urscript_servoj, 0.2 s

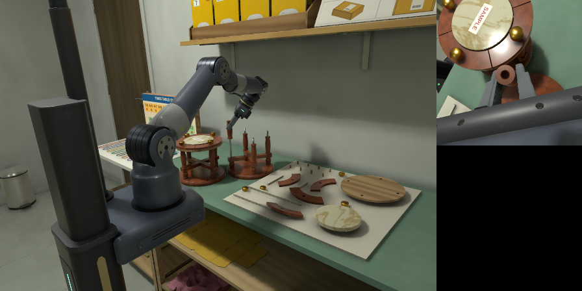R joints -11 66 35 33 98 -121, 606 224 228, -40 47 -79, 76 65 0, 23. Torso joints 574. Base. Camera -372 -746 583, 65 70 -31, 72 -69 -7
servoj([-0.1855, 1.1606, 0.6126, 0.5676, 1.7138, -2.1099])
rq_move(201)
set_torso([0.574])
set_base([0.000, 0.000, 0.0000])

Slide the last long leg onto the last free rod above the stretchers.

servoj([-0.1852, 1.1892, 0.6274, 0.5647, 1.6779, -2.1330])
rq_move(252)
set_base([0.000, 0.000, -0.0001])
